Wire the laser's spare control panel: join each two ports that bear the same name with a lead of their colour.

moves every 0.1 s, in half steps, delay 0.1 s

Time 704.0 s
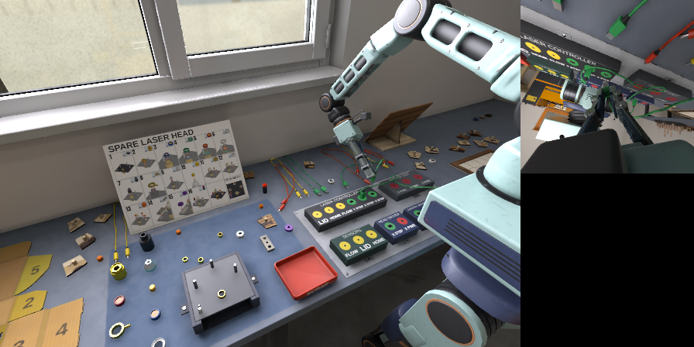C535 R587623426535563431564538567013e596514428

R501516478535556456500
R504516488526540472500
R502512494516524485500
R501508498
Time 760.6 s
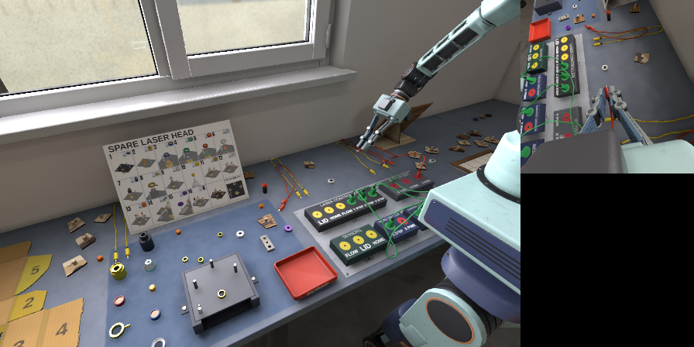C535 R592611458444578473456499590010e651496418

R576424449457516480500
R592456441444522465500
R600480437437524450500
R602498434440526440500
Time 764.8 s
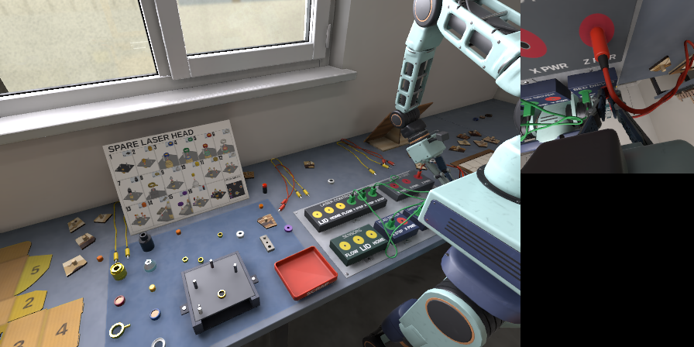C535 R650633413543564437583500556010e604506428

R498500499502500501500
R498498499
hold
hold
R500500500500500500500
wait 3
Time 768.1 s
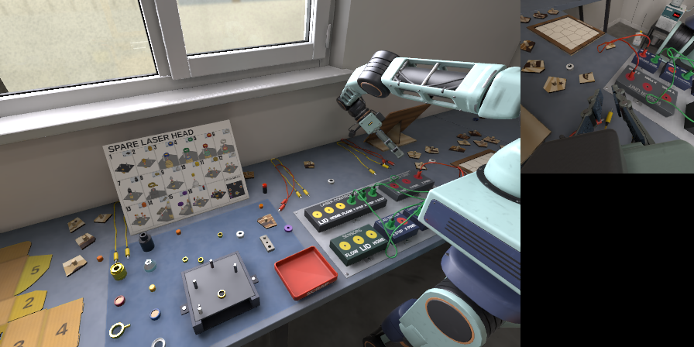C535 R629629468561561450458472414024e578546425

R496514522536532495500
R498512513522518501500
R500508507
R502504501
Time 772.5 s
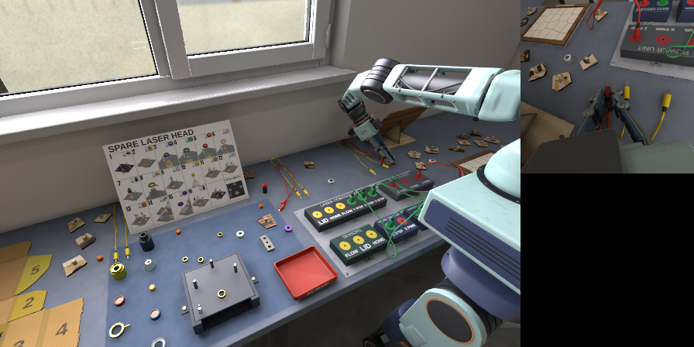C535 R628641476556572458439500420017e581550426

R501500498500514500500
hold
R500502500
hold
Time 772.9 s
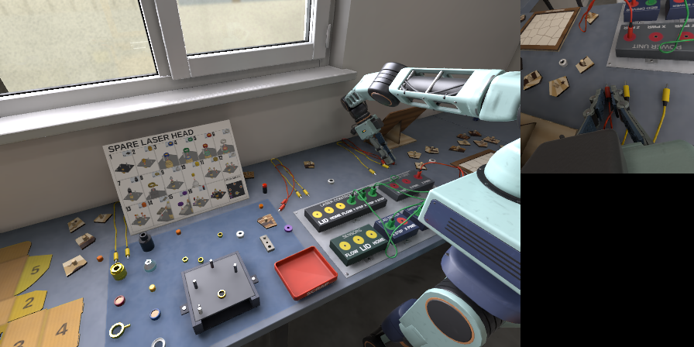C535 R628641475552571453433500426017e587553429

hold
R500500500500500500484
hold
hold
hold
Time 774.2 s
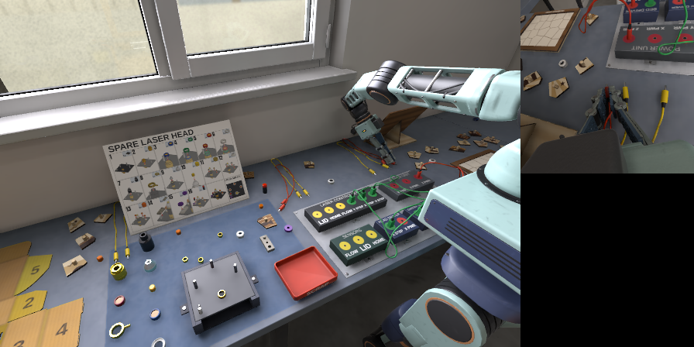C535 R628640474552571453433500426010e585551428

R504454458481474516500
R506444452465458526500
R504438451452442537500
R500436453445434546500e488416483
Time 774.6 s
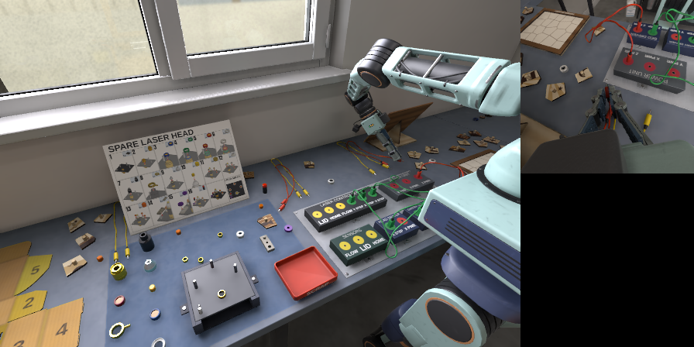C535 R629631466552571453450482416010e576536424

R490434457442430551500e499416484
R480438460442428551500e510418487
R467450460442430551500
R454464455443432552500
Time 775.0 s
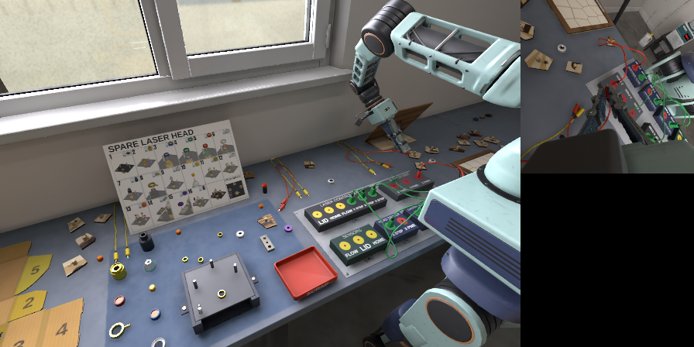C535 R626617456551571451511439422010e574516420

R443482450445432554500
R436500445446432555500
R436514445447434558500
R444522445448436556500
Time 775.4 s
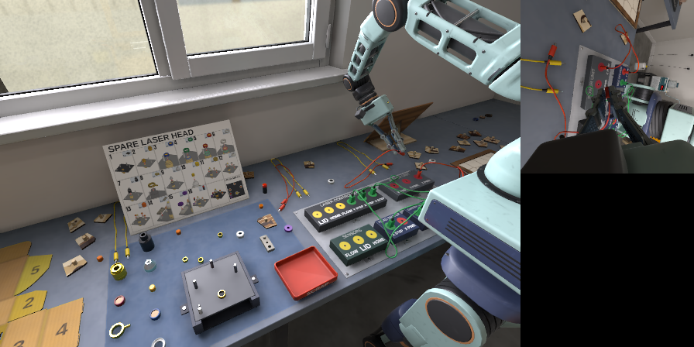C535 R614613445548571448569433471010e577504416

R468538449448436559500
R492552457453436560500
R509552472459444554500
R511540478466454545500
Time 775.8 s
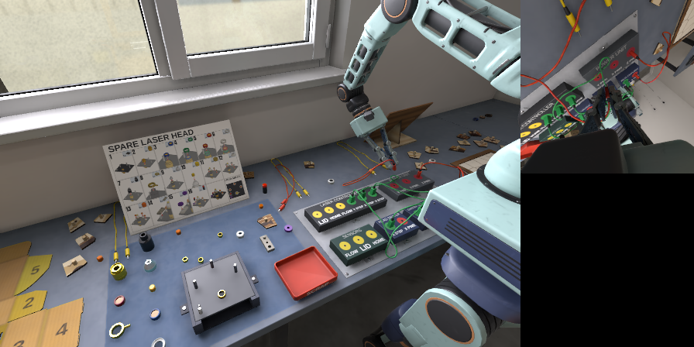C535 R607619435544571444590464525010e583503419

R508528486480470530500
R506518492490484517500
R504510495
R504504498
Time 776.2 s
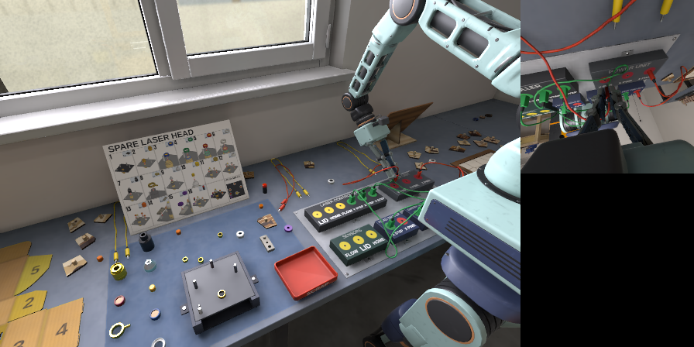C535 R609627431540571442583500556010e589505423

hold
hold
R500500500
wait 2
R500504500
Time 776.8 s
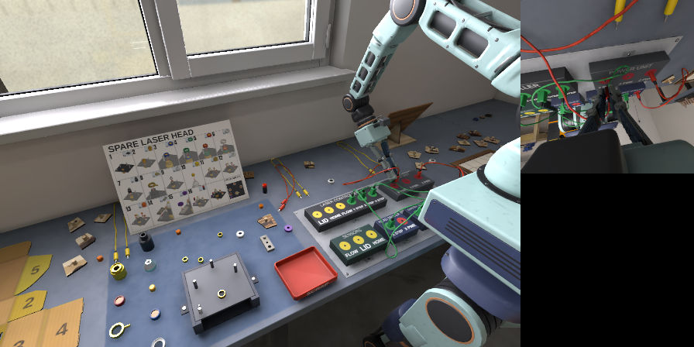C535 R609627431539571442583500556010e589505423

R498510499
R498512499
R500510500
R500510500
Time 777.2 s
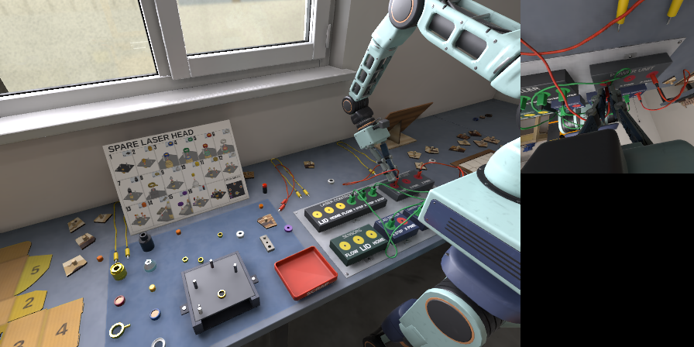C535 R609629430540571442583500556010e589507423

R500510500
R500510500
R500514500
R502518501
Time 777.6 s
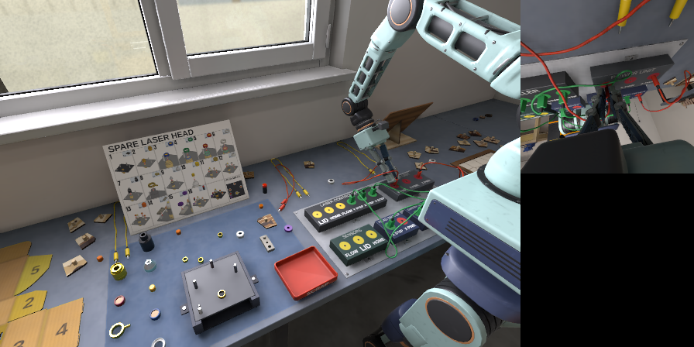C535 R609631430540571441583500556010e588508424

R502518501
R502520501
R502520501
R500522500
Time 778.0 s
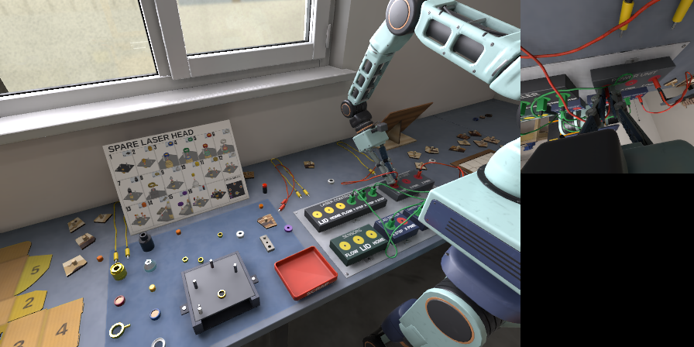C535 R609632431540570441583500556010e588510425

R500526500
R500532500
R499502502502500501500
R500500500505500504500
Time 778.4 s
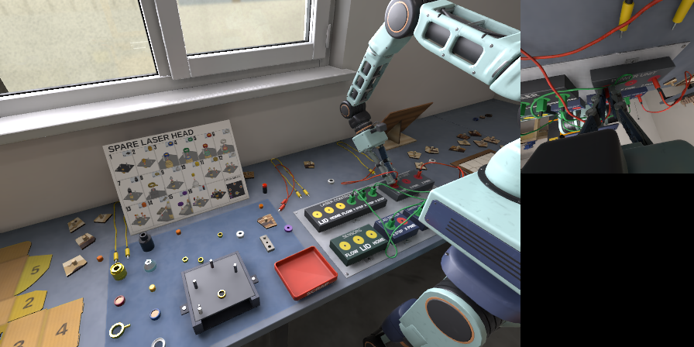C535 R609632431541569440583500556010e588512425

hold
R500502500502500501500
hold
hold
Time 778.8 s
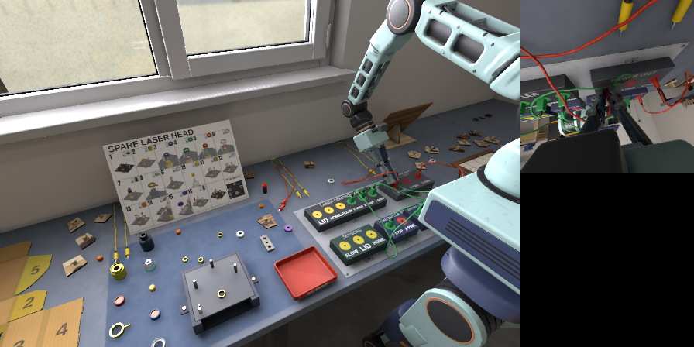C535 R609632431540570441583500556010e588510425

R500500500503500502500
R500498500
hold
hold
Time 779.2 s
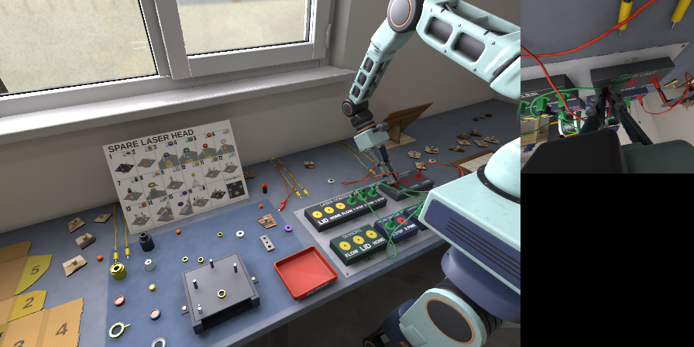C535 R609632431539571442583501556010e589509424

R500498500500500500514
hold
hold
hold
hold
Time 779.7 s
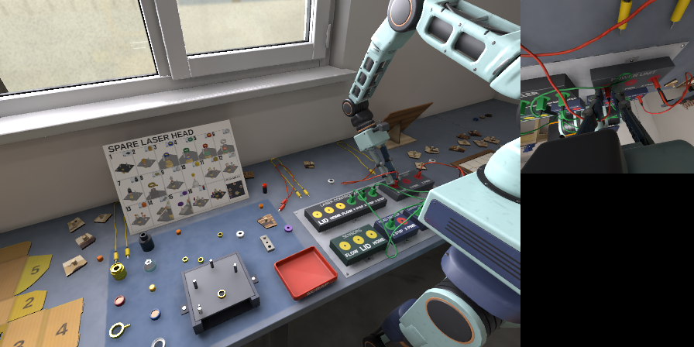C535 R609632431539571442583501556024e589509424

hold
R498498503
R494494508
R490486517505502494500
R487472528512508484500
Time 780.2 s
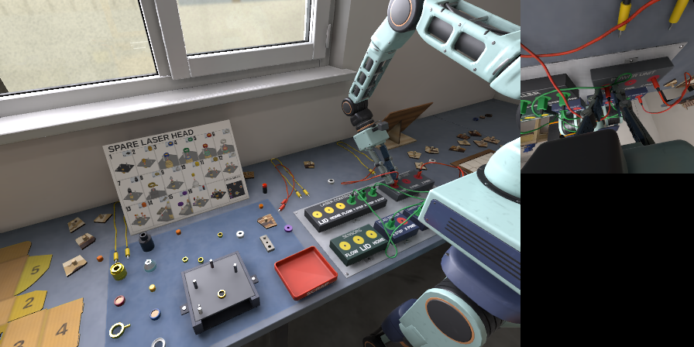C535 R608631431539571442583501556024e589509424

R490454537527520468500
R498438543544532451500
R510436553560540443500
R524446561570542443500
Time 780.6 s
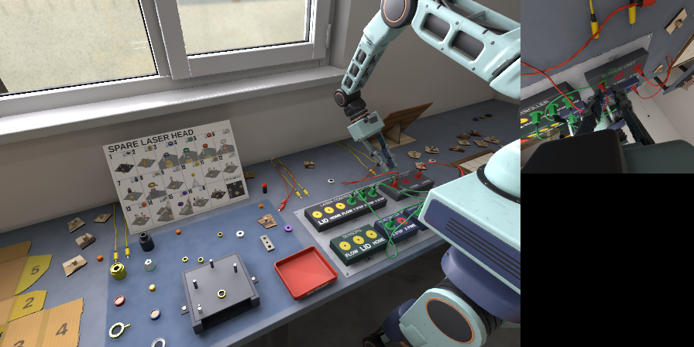C535 R607622439548572450586470540024e581504418

R533470570580544447500
R535502571584546455500
R536528569589546464500
R534542568592544474500
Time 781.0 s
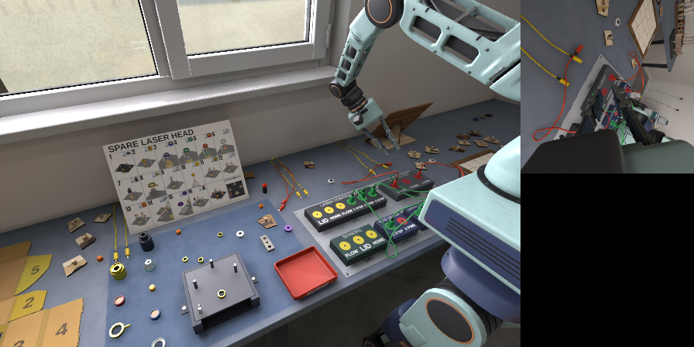C535 R613615453564572472570431482024e568504410

R531548558596544482500
R527548550596544492500
R523546540590542500500
R518540526577534507500
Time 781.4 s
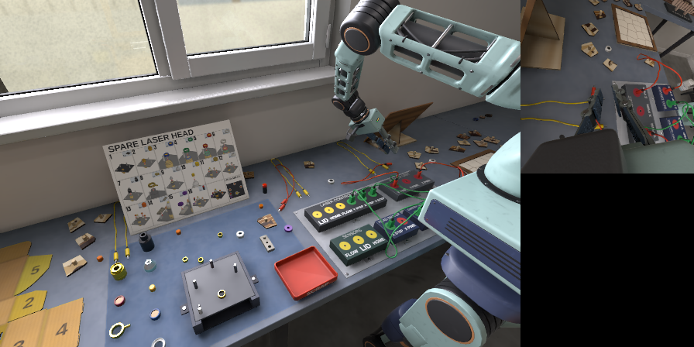C535 R620625466570572499543458420024e555516403

R514532515558524509500
R508524509535514506500
R503518502516506505500
R500512500
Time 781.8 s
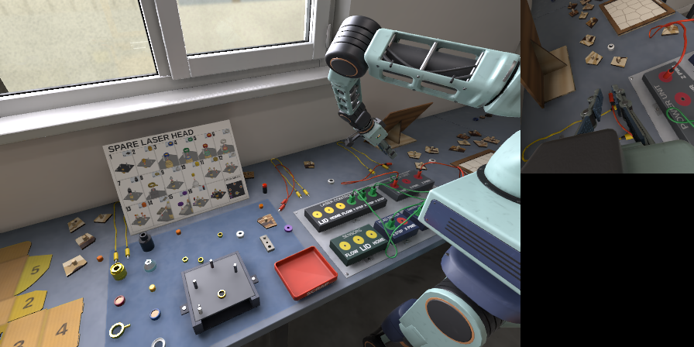C535 R623632470569571517525499403024e548525397

R503506500
R507504500
R507504500
hold
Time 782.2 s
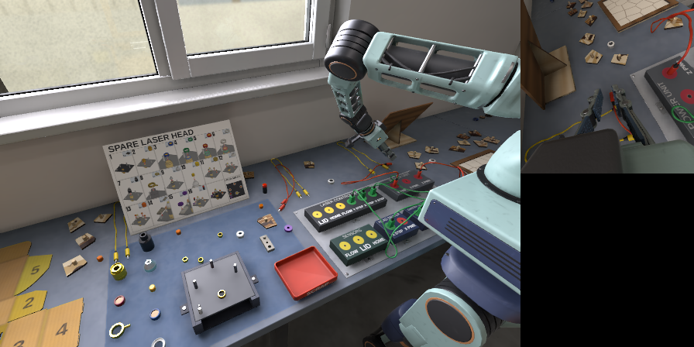C535 R624634470568571518525502403024e548526397

hold
hold
R500506497500502500500
R501512496
R501516496500502500500
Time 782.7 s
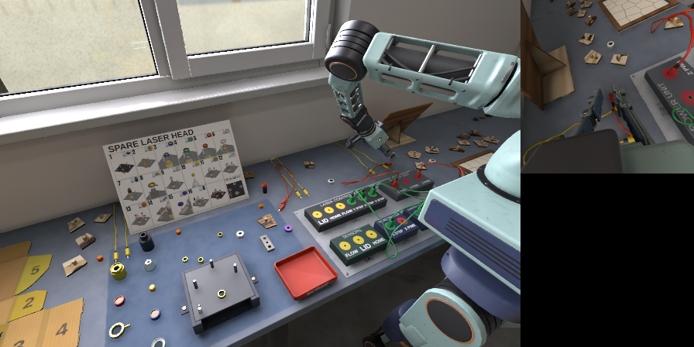C535 R624634470568571518524501403024e548526397

R501518496
R500522497
R500522500
R499516502
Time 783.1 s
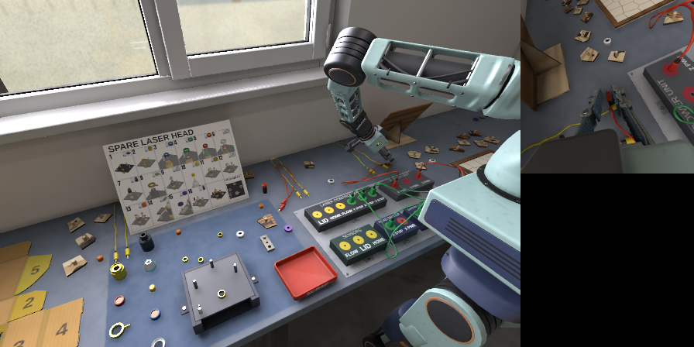C535 R624638469568571517523501403024e548530398

R500510500
R498506499
R496502499
R493502500
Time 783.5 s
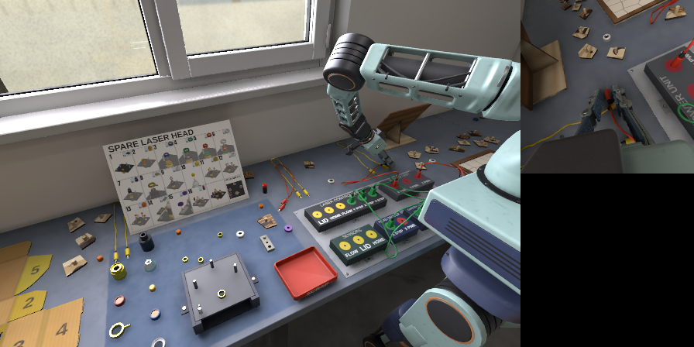C535 R624641469568571517523501403024e548532398

hold
R497502500
R498504499
hold
hold
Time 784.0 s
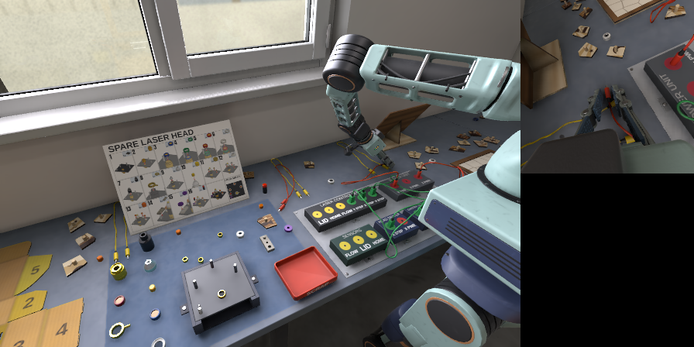C535 R623641469568571517523501403024e547532398

R498504499500500500476
hold
hold
hold
hold
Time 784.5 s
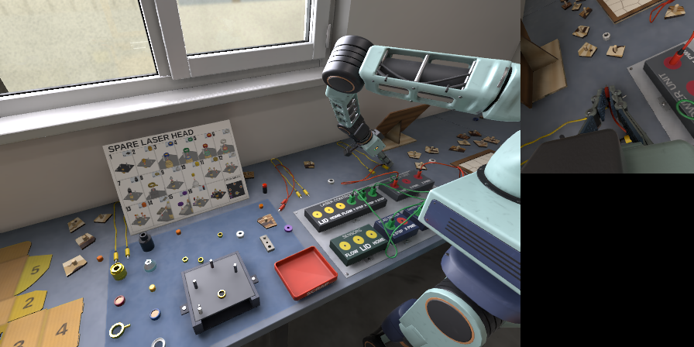C535 R623642469569571517523501403011e547533398

hold
hold
hold
R506492499
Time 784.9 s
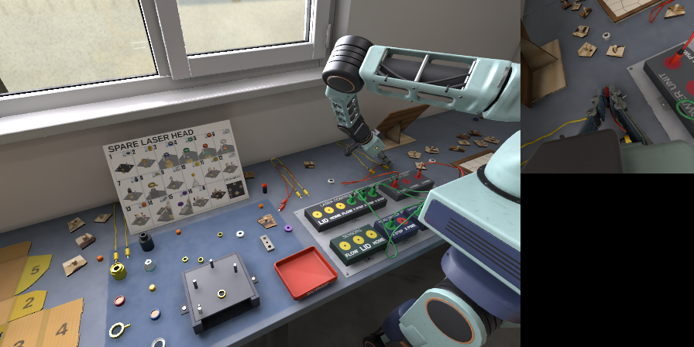C535 R623642469569571517523501403010e547533398

R514482495
R527462488
R534442481497500500500
R534418468482496497500
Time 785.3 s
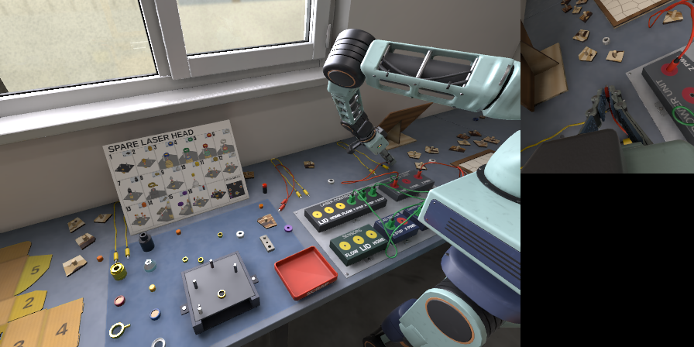C535 R626638468568571518523502403010e547529397

R527402458466488492500
R512400444443478492500
R497412430421470496500
R487438413410466503500
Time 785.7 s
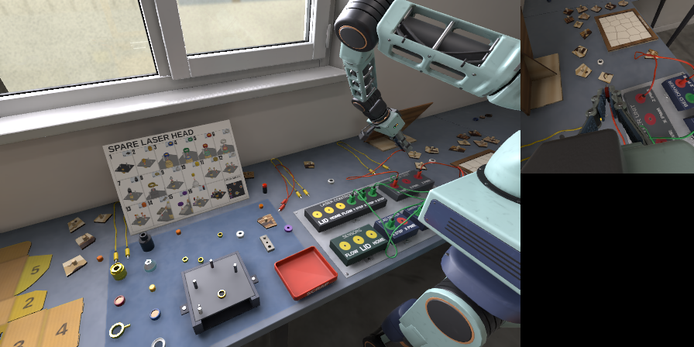C535 R631621460569572510531484406010e553508396

R482466397409464512500
R479488384409460522500
R477502380410460533500
R477512380418462543500
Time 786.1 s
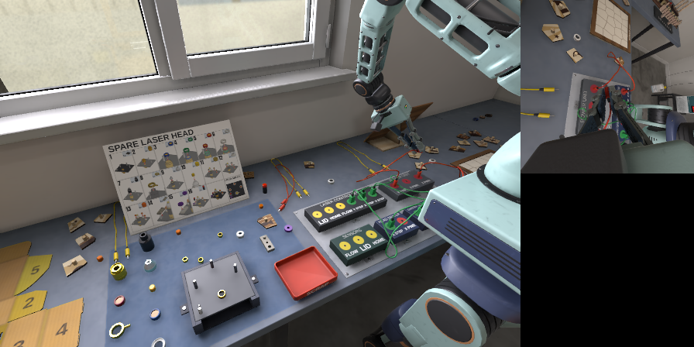C535 R627609437564573478559434453010e566490398

R476520382422460551500
R477540398427458561500
R477560423437460565500
R482568454450466563500
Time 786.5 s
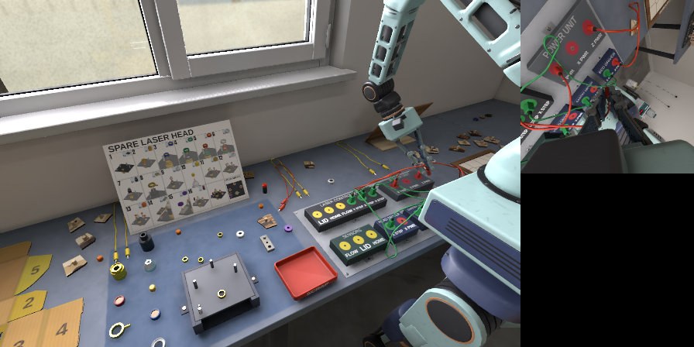C535 R623612415550574456584446505010e582484405

R487564478462472557500
R490548493478482539500
R494532498490490523500
R498518496497496510500
